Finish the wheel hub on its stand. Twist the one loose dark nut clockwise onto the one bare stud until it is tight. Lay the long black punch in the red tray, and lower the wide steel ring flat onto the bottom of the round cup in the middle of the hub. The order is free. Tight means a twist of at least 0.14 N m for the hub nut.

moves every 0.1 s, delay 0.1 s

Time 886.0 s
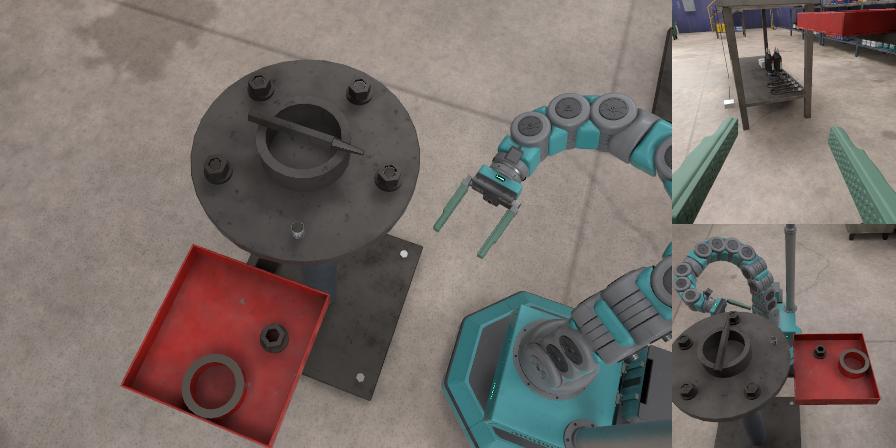C568 R554733338441515421422513561080e644705363

hold
R500497500
R500492500e500492500
R500484500e500484500
R499478500e500479500
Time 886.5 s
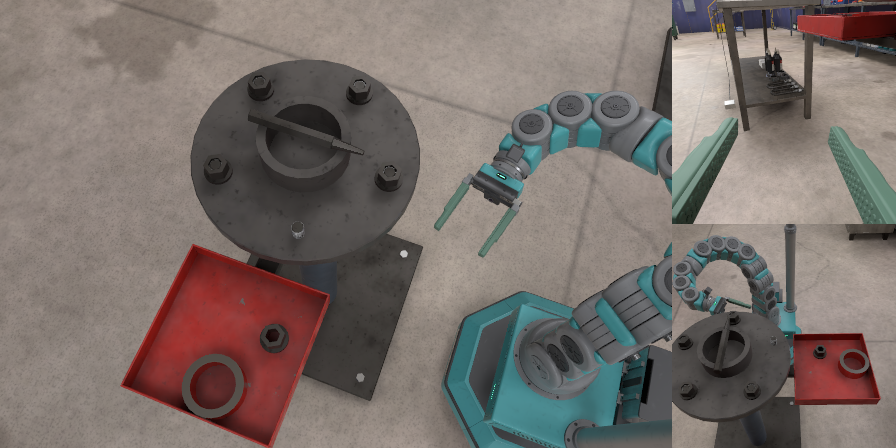C568 R554730338441515421422513561080e644703363

R499473500e500476499
R500474500e500476499
R500479499e500479500
R500481499e500481500
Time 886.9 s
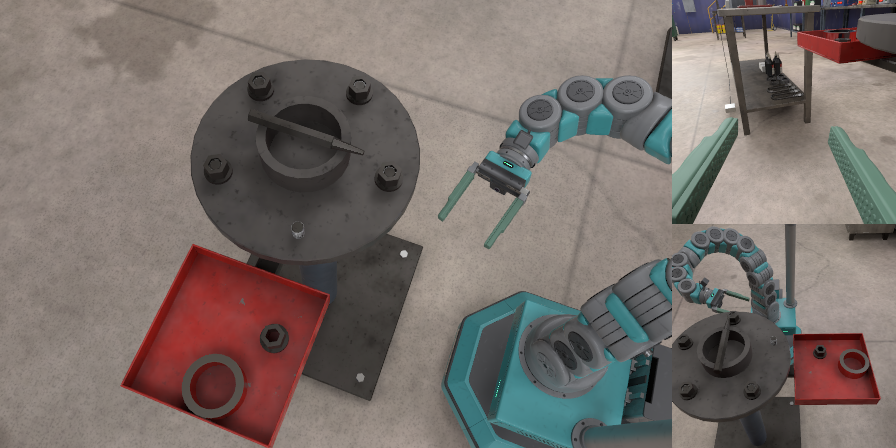C568 R554719338441515421422513561080e644693363

R500480500e500481500
R500481500e500481501
R499482500e500481501
R499484500e500482502
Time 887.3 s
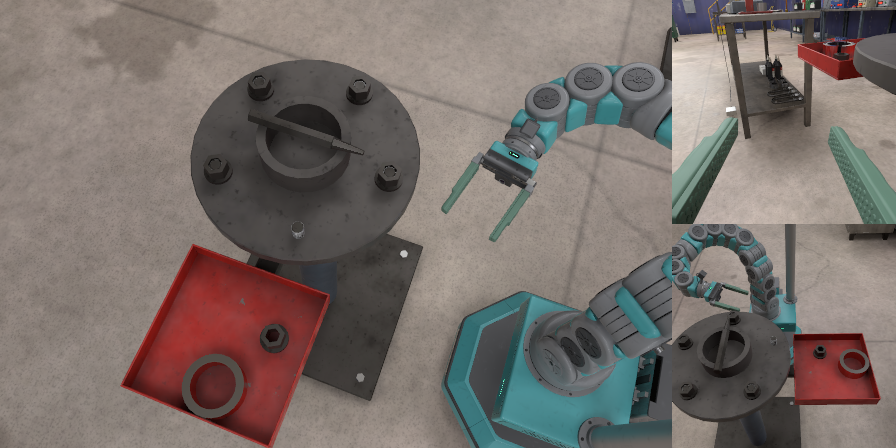C568 R554711338441515421422513561080e644685363

R500490500e500488502
hold
hold
hold
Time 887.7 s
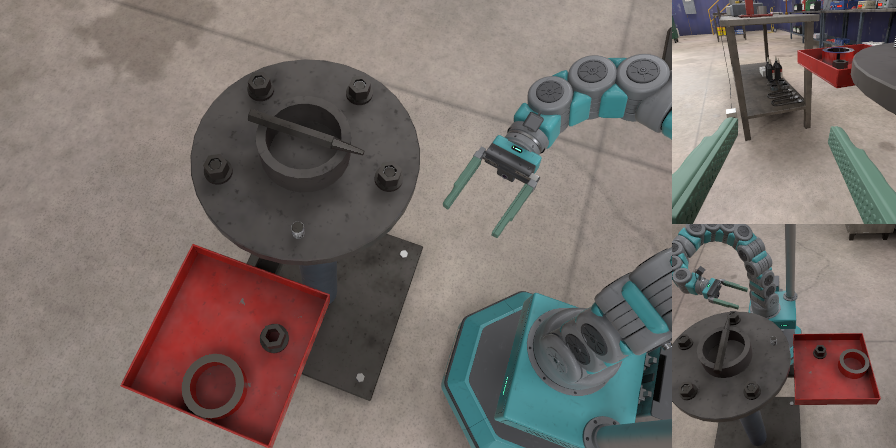C568 R554707338441515421422513561080e644680363

hold
R490499491502503498497
R480497482505507495500
R472496474507509493493
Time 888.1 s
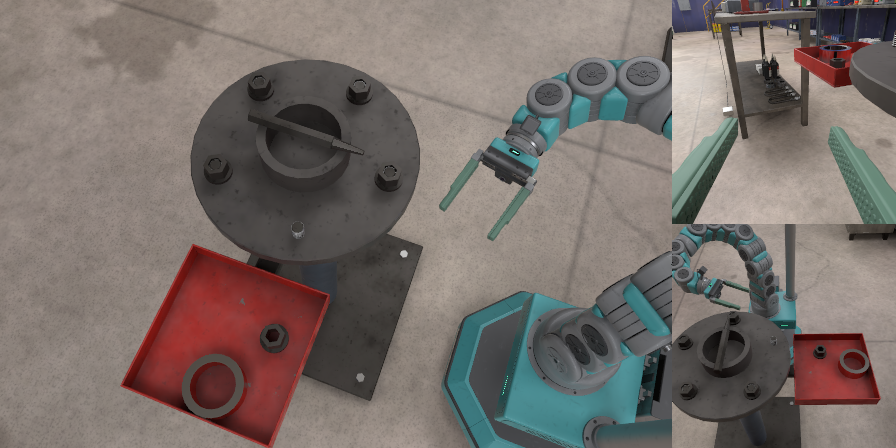C568 R550707335439518423424513564080e644678362

R466496471508511493488
R464495470508513492500
R464495469508513492496
R463495469509513492500
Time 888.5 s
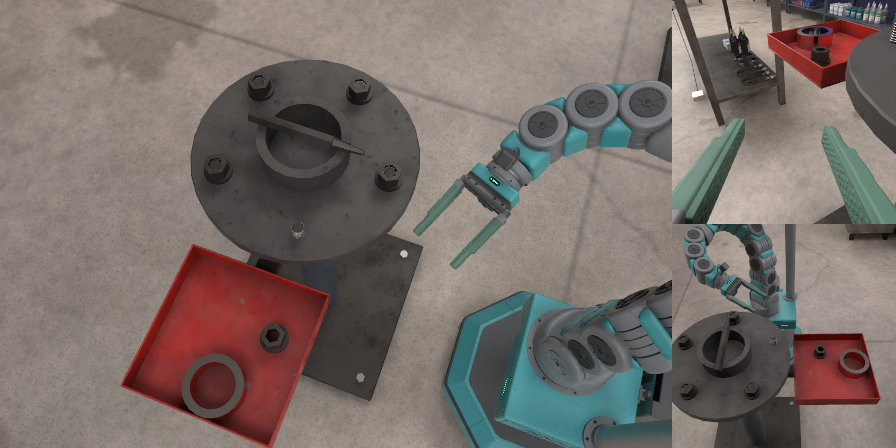C568 R536705323431534437437514576065e639667345

R464495469509513492495
R464496470508513492500
R463496472508513492497
R459497476507512493500
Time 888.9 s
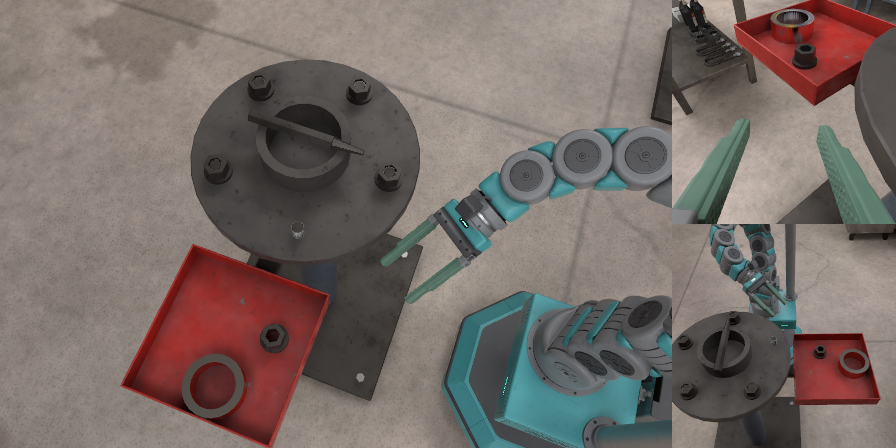C568 R520704309426551455454510588056e629654324

R456498479506510495500
R455499483505509496500
R456501484505508496495
R458501485505507496500e461500470
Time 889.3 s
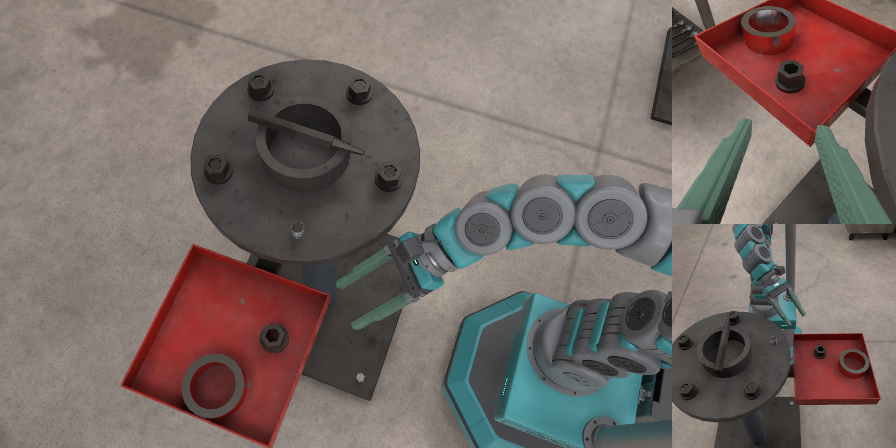C568 R501703301426561471467505594052e612648304

R462500486504506497500e466501480
R468500488503505498500e471502485
R474499490502504498500e476503484
R485501495501503499500e485503489
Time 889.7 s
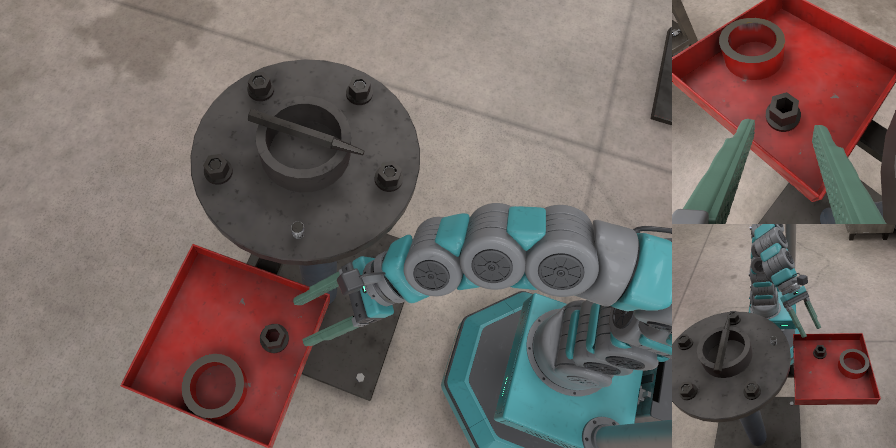C568 R486704295428567481475501597051e596648293

R495499498
R501498500500500501500
hold
hold
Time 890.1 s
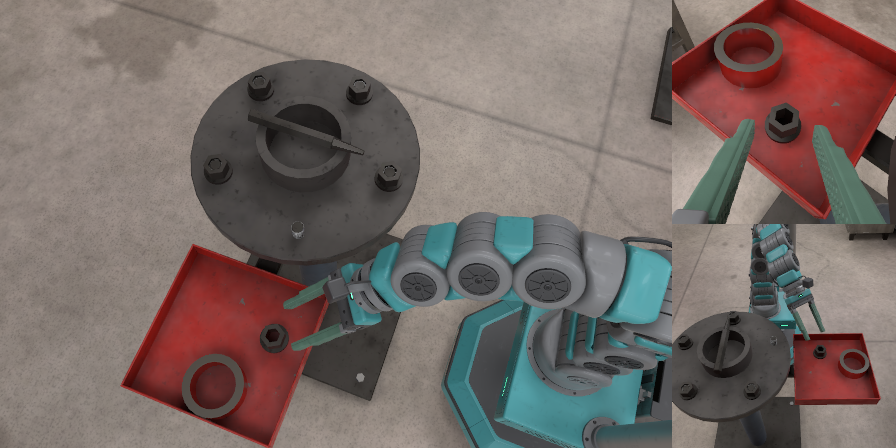C568 R483704294428567483477500597051e592649290

hold
hold
R501498501
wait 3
R492509499
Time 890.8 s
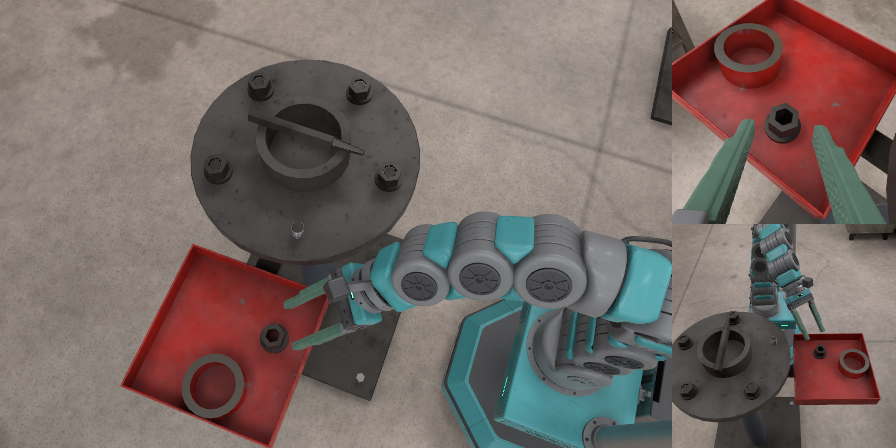C568 R483703294428567483477500597051e592649290

R483518497
R480521496
R484520496
R488518498
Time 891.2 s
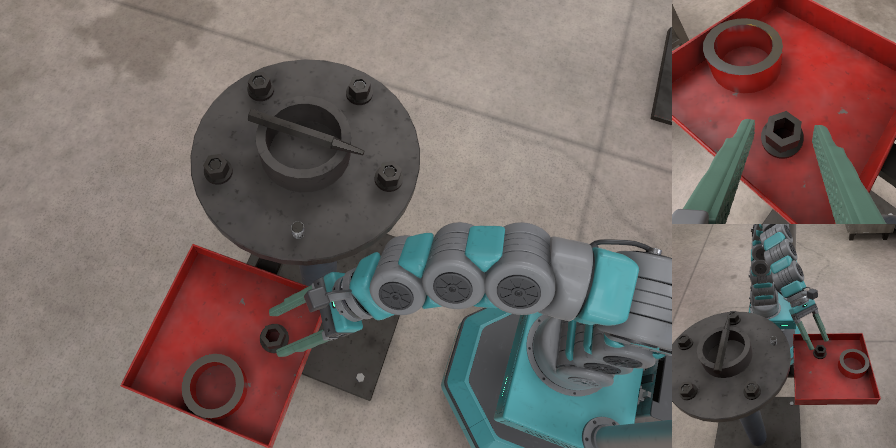C568 R475712292428567483477500597051e584652291

R492513499
R497507499
hold
hold
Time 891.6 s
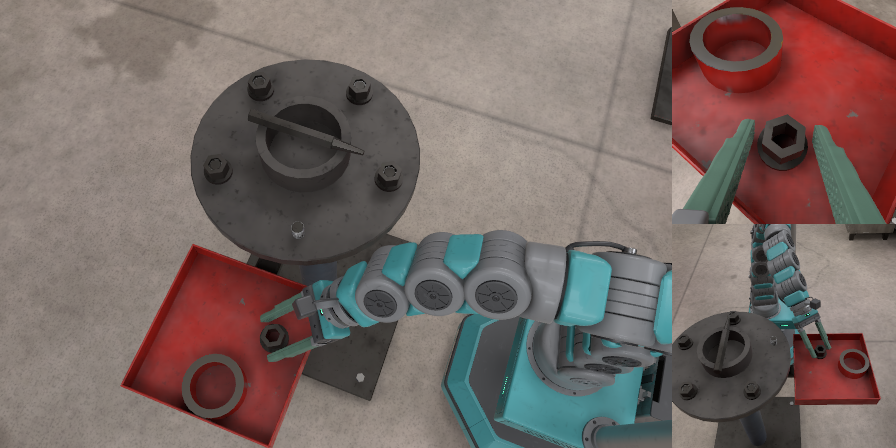C568 R473716292428567483477500597051e581653292

R501498500500500500460
R501499500500500500460
R501499501500500500460
hold
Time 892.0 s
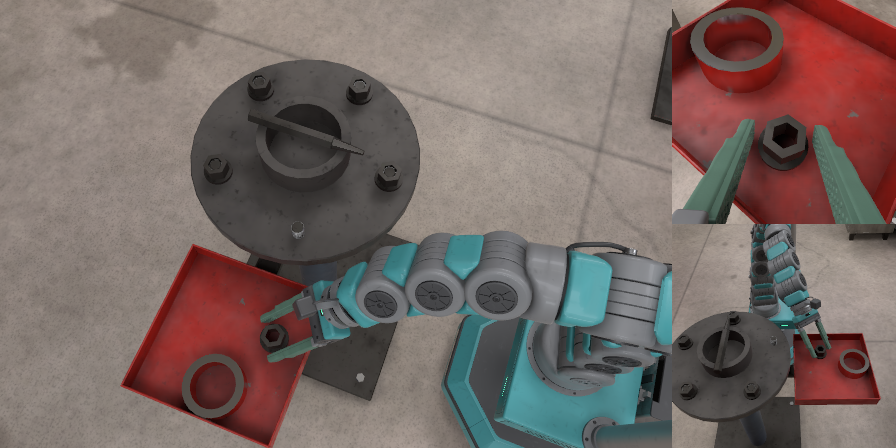C568 R473716291428567483477500597049e581653291

R501499501500500500460
R501499500500500500460
hold
hold
hold
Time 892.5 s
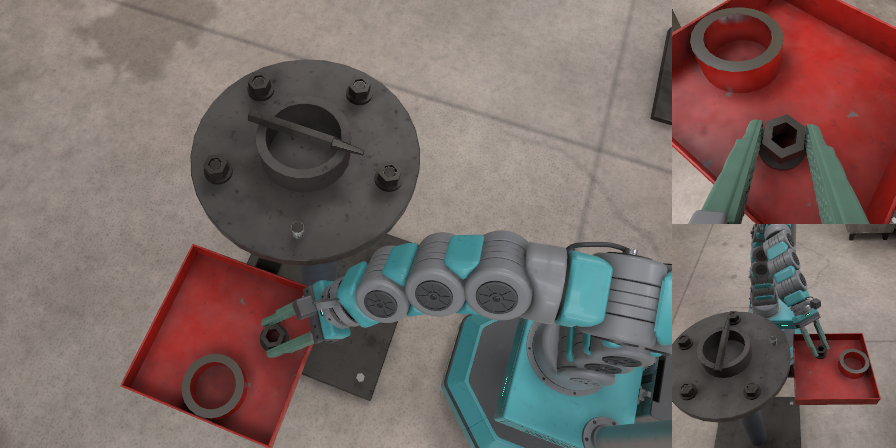C568 R473716291428567483477500597037e581653291

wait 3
R501488501
R503476503
R509469511500498501500
R516468520500496501500
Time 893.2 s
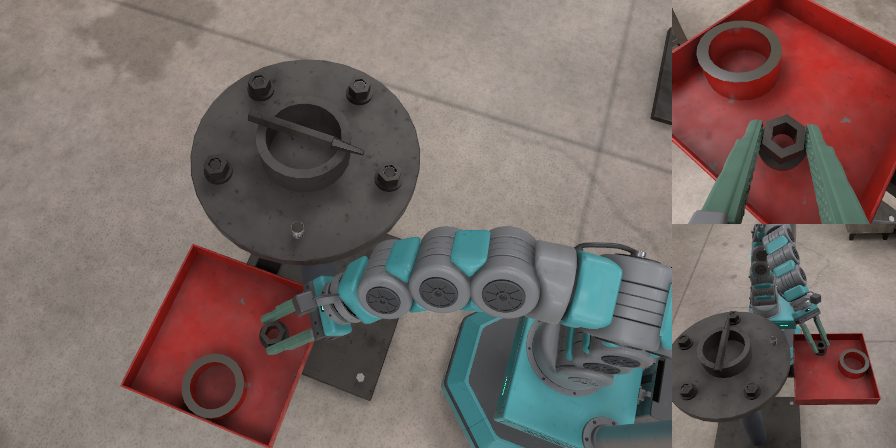C568 R474710292428567483477499597037e582652290

R522471525499495500500
R523472527499495500500
R523474528500495500500
R522474528500496500500
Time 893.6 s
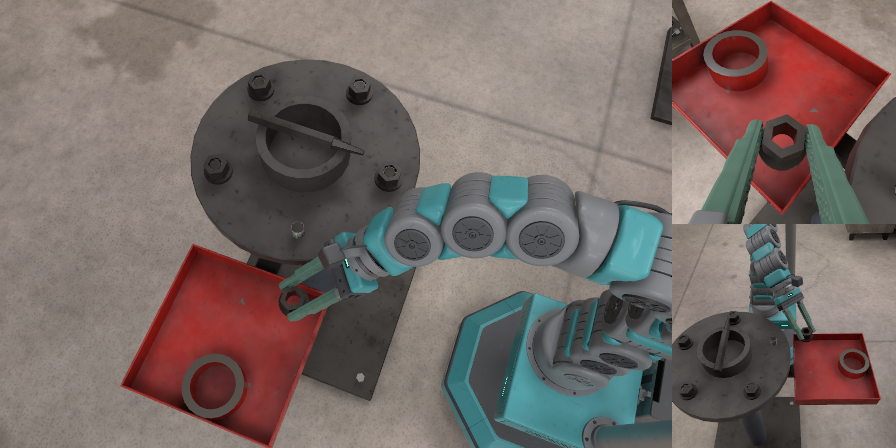C568 R483697303429567478470500595037e590647300

R521477525500496500500
R519480523500496500500
R517482521500496500500
R514484517500497500500
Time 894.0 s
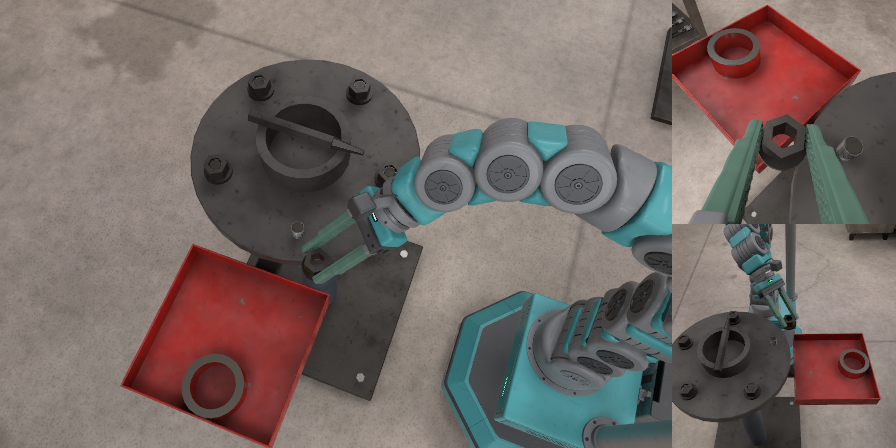C568 R492687314430567474464500593037e597643309

R508491510
hold
hold
hold
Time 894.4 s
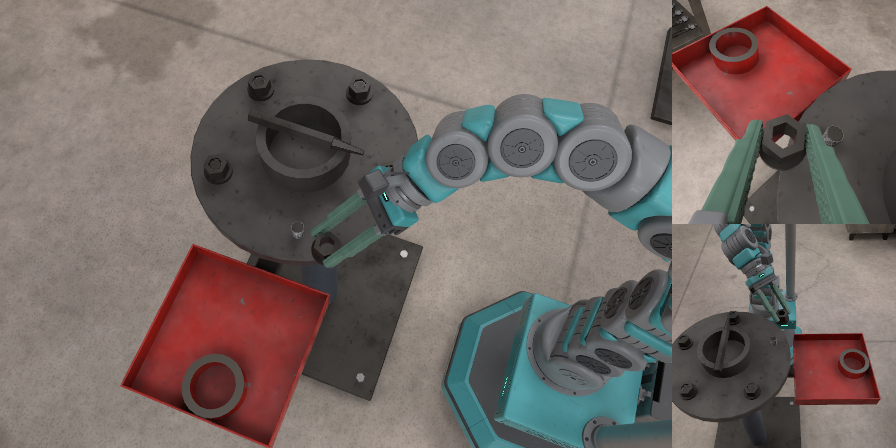C568 R494684317431567472463500593037e599642313

R493500508
R485501516
R481501520
R482499519
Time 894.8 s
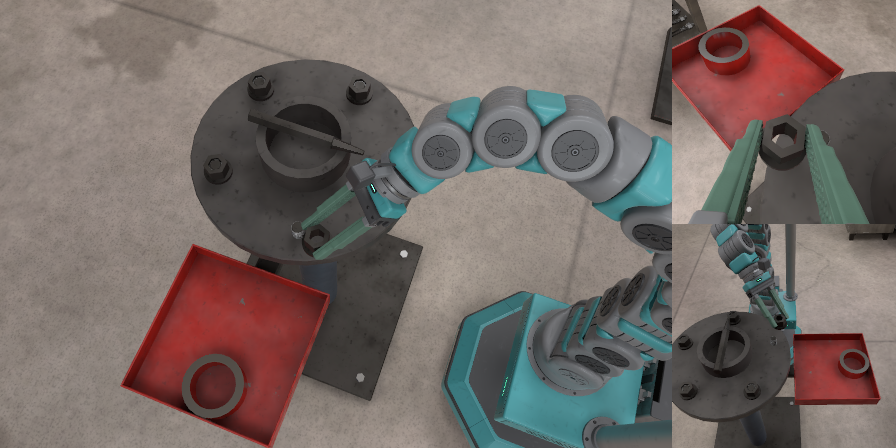C568 R490685321431567472462500593037e595643316

R485501517
R488503513
R494504507
R499506503
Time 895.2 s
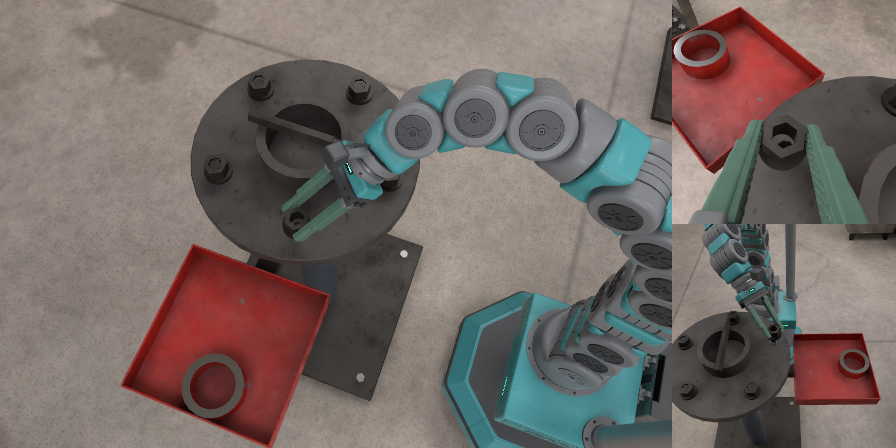C568 R483686328431567472462500593037e587644322

R501505501
R501503500
R501502500
R501502500
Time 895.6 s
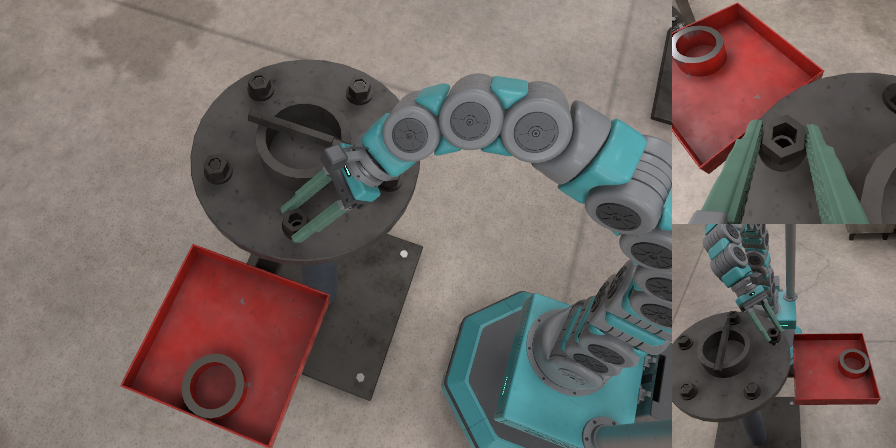C568 R483689328431567472463500593037e587645323

R501501500500503500500
R500501501500508500500
R500501501500512500500
R500501501500515500500
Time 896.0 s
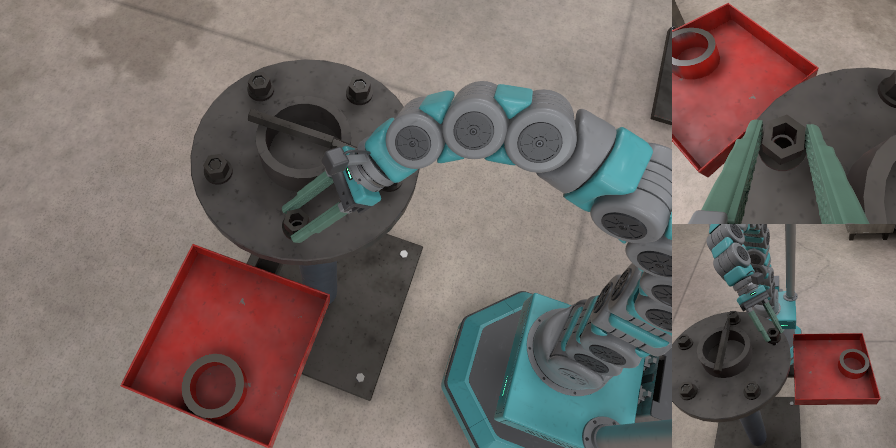C568 R483689328429567478470500595037e588645320

R500501501500516499500
R501501501500515499500
R501501501500515499500
R501501501500513500500
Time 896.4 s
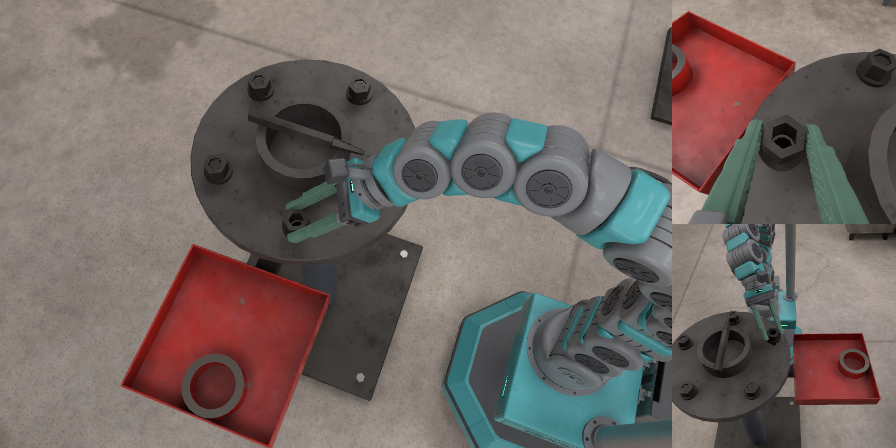C568 R483689329426567495493500600037e589644307

R501501501500508500500
hold
hold
R501500500500500499510
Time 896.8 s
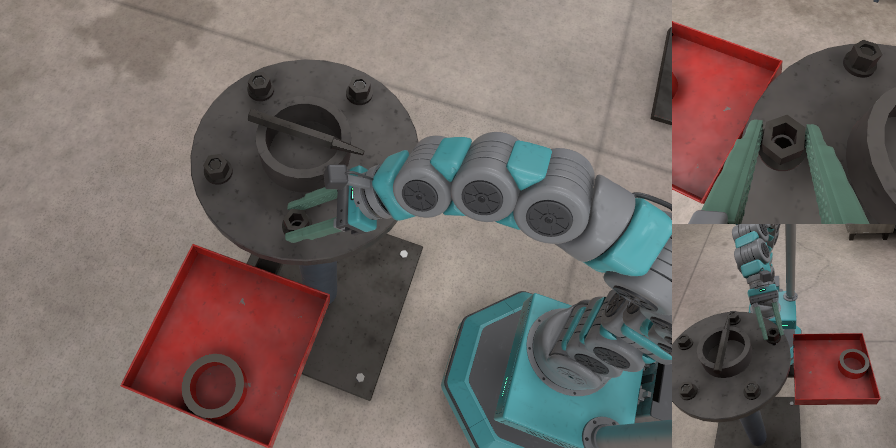C568 R483689329425567503503500600037e589645300

R501499500
hold
hold
hold
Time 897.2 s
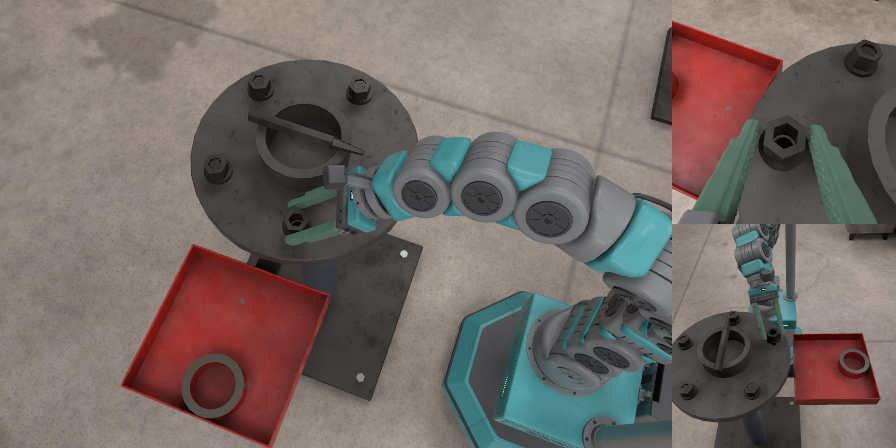C568 R483689329426567503503500600047e589645299

R501500502500500500492
R506500505500500502500
R507499507500499503500
R486498505500499503500
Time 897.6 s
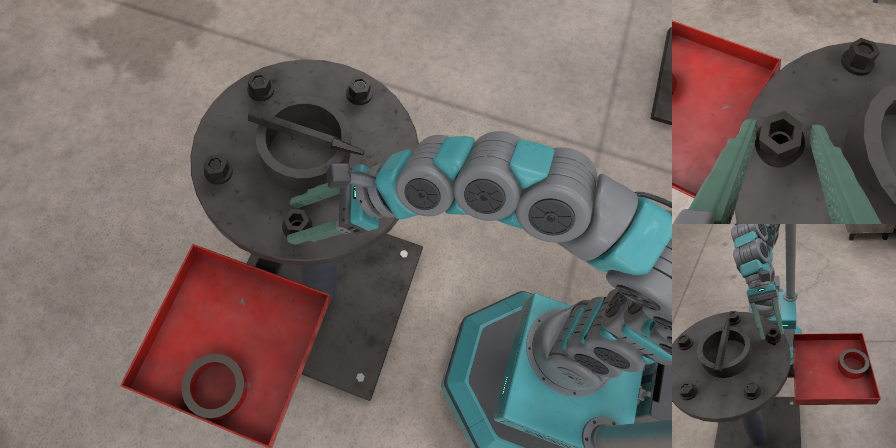C568 R484689330425566503503500600047e590645300

R464499502500500502500
R469499499500501503500
R492500491500501504500
R523497488501501504500
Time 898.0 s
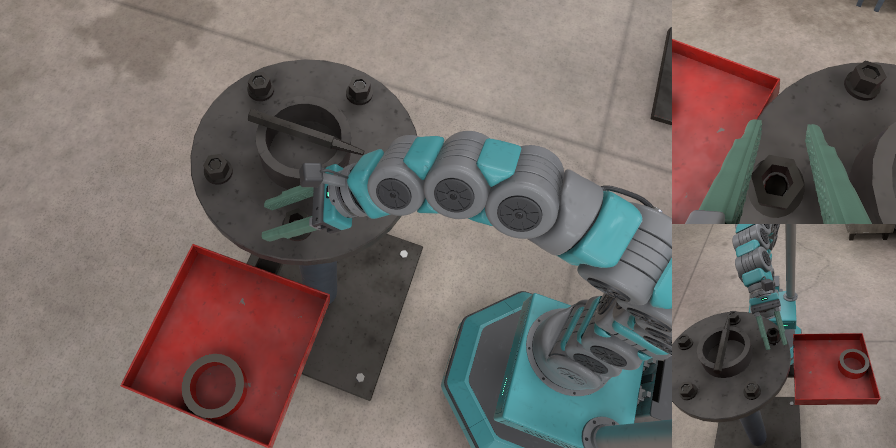C568 R473690329423563502503500600039e583647303

R542498495500500504500
R533498502499499503500
R509499508500500502500
R479500509500500502500
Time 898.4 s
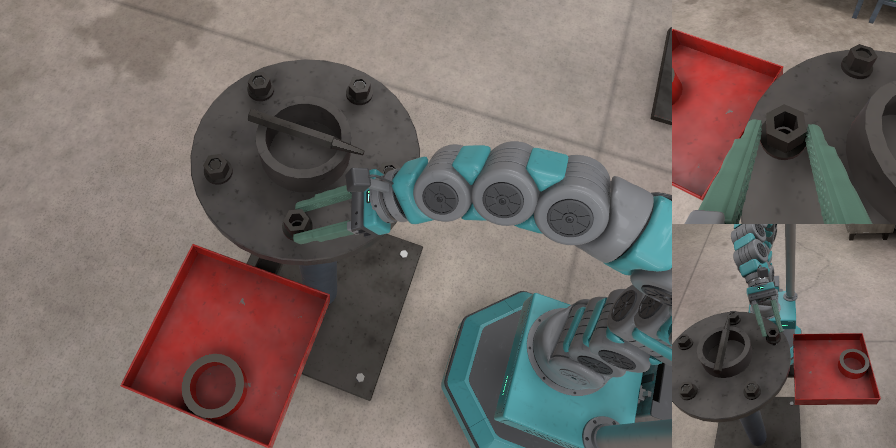C568 R485689329419559502503500600039e596646300

R461501506500501503500
R469501499501501503500
R492501491501500503500
R522499490500500503500
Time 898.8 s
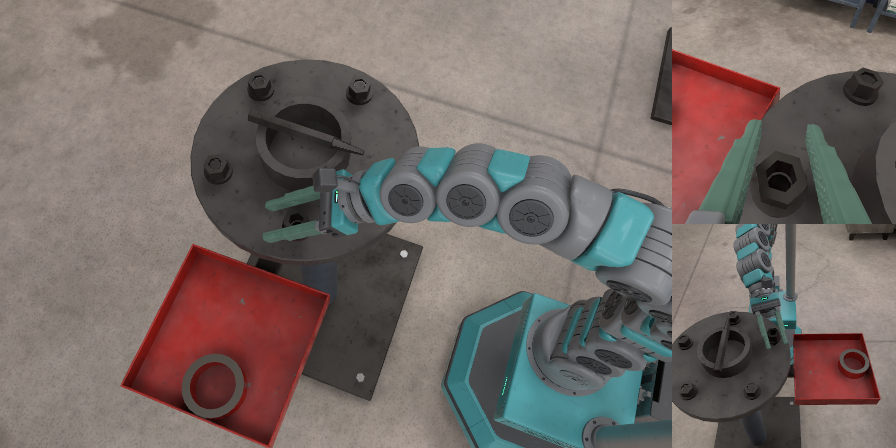C568 R474690329417555503503500600041e589647302

R541498495500500503500
R534498501
R509498508
R478499509
